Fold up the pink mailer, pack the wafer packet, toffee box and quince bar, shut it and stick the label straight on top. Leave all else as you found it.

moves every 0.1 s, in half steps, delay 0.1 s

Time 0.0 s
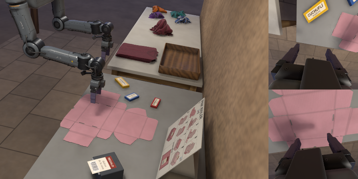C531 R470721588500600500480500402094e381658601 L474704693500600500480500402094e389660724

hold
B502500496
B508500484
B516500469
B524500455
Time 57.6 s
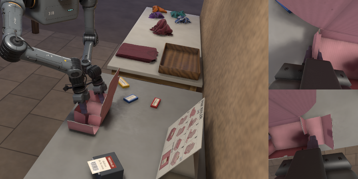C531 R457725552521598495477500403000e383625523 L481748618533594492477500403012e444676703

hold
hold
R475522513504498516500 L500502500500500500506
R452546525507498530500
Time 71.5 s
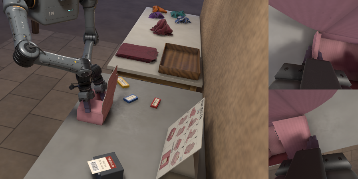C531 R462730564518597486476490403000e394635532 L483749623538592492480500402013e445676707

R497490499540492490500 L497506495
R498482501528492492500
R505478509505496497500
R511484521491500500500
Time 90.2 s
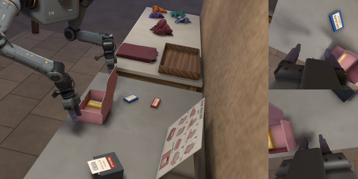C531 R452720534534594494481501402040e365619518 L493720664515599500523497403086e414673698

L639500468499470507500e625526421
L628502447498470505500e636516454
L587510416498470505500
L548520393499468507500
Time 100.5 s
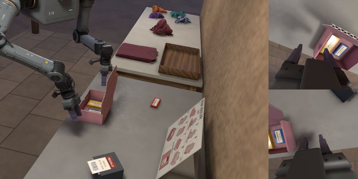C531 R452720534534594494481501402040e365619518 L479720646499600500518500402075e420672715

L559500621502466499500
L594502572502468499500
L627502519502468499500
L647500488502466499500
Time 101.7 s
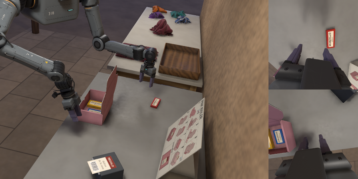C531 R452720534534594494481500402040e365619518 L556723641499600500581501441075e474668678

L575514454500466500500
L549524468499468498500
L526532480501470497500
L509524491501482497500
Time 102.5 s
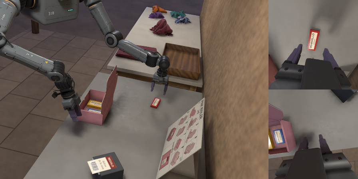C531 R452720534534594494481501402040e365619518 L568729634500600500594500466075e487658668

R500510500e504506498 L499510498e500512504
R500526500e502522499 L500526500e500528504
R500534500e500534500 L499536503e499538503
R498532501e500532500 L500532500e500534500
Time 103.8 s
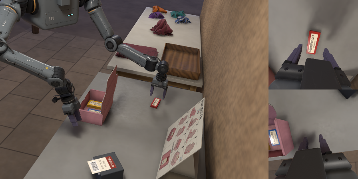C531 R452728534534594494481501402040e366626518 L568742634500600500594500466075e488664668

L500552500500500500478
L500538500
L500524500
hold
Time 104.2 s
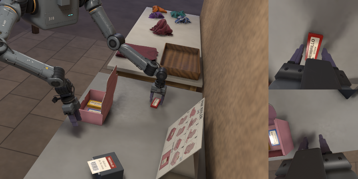C531 R452728534534594494481501402040e366626518 L568750634499600500594501466053e491660666

hold
L500500500
L500500500500502500460
L500500500500500500460
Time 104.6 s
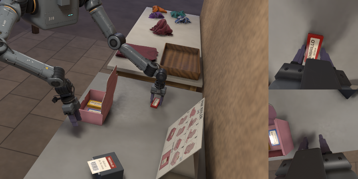C531 R452728534534594494481501402040e366626518 L568751634499600500594500465053e492660666

L500500500500500500460
hold
L500500500500500500460
L500500500500500500490
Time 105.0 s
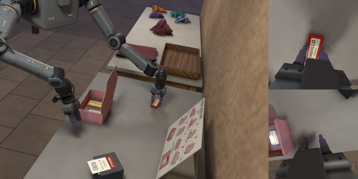C531 R452728534534594494481501402040e366626518 L568751634499600500594500465044e492660666

L500500500500500500490
L500500500500500500490
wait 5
L500476500
L500446500
L500424500500502500500
L496410502500508500500
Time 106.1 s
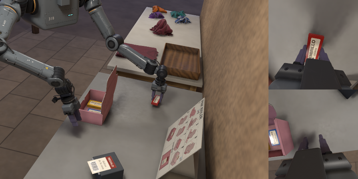C531 R452728534534594494481501402040e366626518 L568738634500600500593500464044e487665668

L480398513500520500500
L454400529500532500500
L420436549501538502500
L391476564501540502500
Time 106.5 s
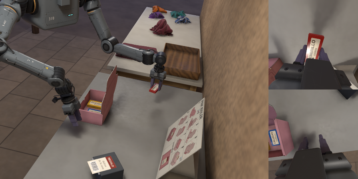C531 R453728534534594494481501402040e366626518 L558721639501600499584499446044e476674678

L378498573501538502500
L376502574501538502500
L376500570501538502500e379528561
L373500564503538501500e376516556
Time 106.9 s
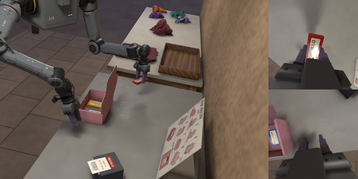C531 R452728534534594494481501402040e366626518 L527720656501600499562499422044e451684694

L369502551503540501500e376504556
L363502536501540502500
L361500523501538502500
L365502510501538502500
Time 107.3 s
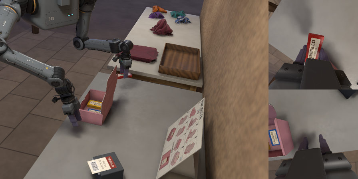C531 R452728534534594494481501402040e366626518 L497720663501600500537500407044e423682707

L381502472501538502500
L406502428501538502500
L440502389498540501500
L464502367498540501500
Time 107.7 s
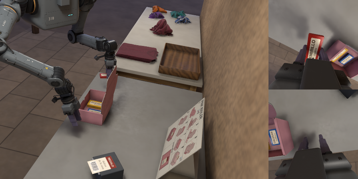C531 R452728535534594494481501402040e366626518 L479720645500600500508500400044e420680716

L473500358499538503500
L477500361498536501500
L480504375498530501500
L484510396500522500500
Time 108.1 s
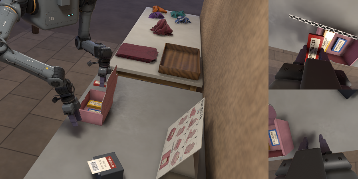C531 R452728534534594494481500402040e366626518 L475721617500600500484500401044e434684699

L489524422
L492534450
L495524478
L499508494
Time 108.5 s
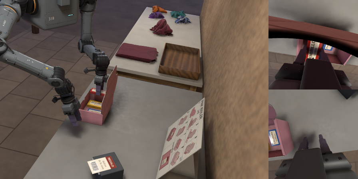C531 R452728534534594494481500402040e366626518 L473726608500600500481500402044e439684691

hold
hold
L500520500
L502542499500502500500
L503558501
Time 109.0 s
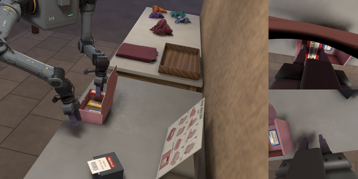C531 R452728534534594494481501402040e366626518 L473731608500600500480500402044e439684691

L503562501
L501554502
L501542502
L500530500
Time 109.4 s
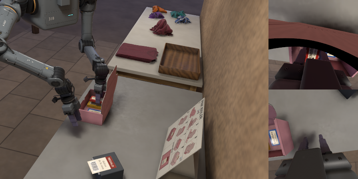C531 R452728534534594494481501402040e366626518 L473741608500600500480500402044e440684692

L500520500500500500515
hold
L500502500
hold
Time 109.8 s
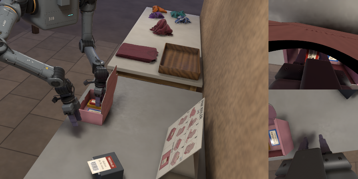C531 R452728534534594494481501402040e366626518 L473745608500600500480500402044e440684692

hold
hold
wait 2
R500496500 L500496500
R500486500e502486499 L500488500e500486500
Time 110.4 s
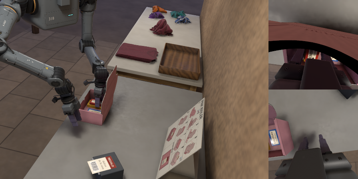C531 R452728534534594494481501402040e366626518 L473745608500600500480500402059e440684692

R502474499e503472501 L500474500e500472500
R502462499e500462500 L501462497e500462500
R500454500e497458499 L502454499e497460499
R498450501e497456499 L500450500e497460499
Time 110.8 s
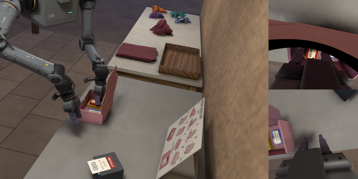C531 R452719534534594494481501402040e366618517 L473737608500600500480500402059e440677692

R500456500e499458498 L500456500e498460501
R500460500e500460500 L500460500e500460500
R500462500e500460500 L500460500e500460500
R500462500e500460500 L500460500e500460500
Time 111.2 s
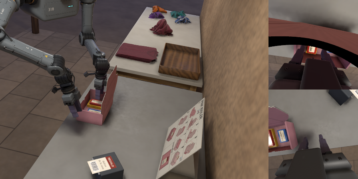C531 R452711534534594494481501402040e365609517 L473728608500600500480500402059e440668692

R500462500e500460500 L500462500e498460501
R500462500e500462500 L500462500e500460500
R500462500e500462500 L500462500e498460501
R500460500e500460500 L500460500e498460501
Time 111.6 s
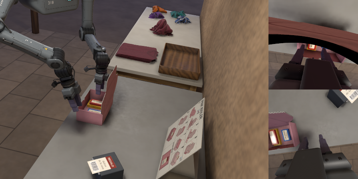C531 R452702534534594494481501402040e365600517 L473720608500600500480500402059e440659692

R500460500e500460500 L500460500e498460501
R500462500e500460500 L500462500e500460500
R499472498e503464501 L500472500e501460502
R500486500e503478501 L500486500e501474502
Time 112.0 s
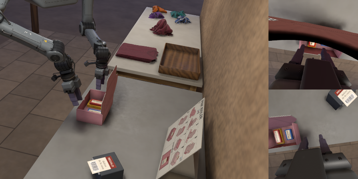C531 R452693534534594494481500402040e366592517 L473711608500600500480500402059e440650692

hold
hold
hold
hold
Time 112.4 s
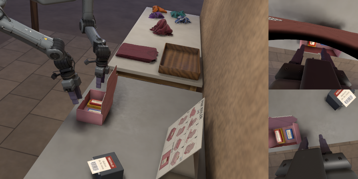C531 R452693534534594494481501402040e366591518 L473710608500600500480500402059e440649692

R501498502 L501498502
R504496512499500498500 L501490511498500496500
R510494524498500496500 L502480521497500490500
R515492537497502490500 L508470532495500473500
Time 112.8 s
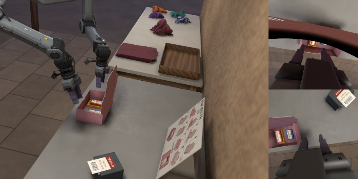C531 R453692536535594493481500402040e366592518 L473709609502600499480500402059e441649696

R519488544497502486520 L514462536492500459500
R522486551498500483500 L512454544491500457500
R526486554497500481500 L509450547489500458500e668436549
R530486552495500482500 L508452550489500458500e668420514
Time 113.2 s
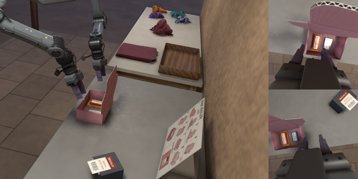C531 R457690546545589491480500402052e365595519 L475700618531595494480500402059e473640712

R534488552496498484500 L514452552492500459500
R546490539486480491500e539508506 L526456545507518469500
R554496526471456501500e564496505 L540462533526544484500
R561502513463442506500e573490507 L553478511537558492500
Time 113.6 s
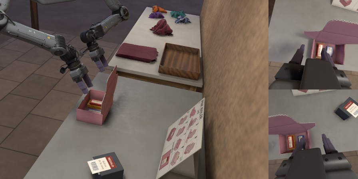C531 R466687556553584489491493401060e374597521 L480690629554584489470507405059e494627714

R560510502462438509500e573486509 L562496490539562493500
R551514494459438508500e566484510 L558512481540562490500
R540520495461438507500e557484511 L545520483540562490500
R524524499462438509500e549484511 L528524490538562491500
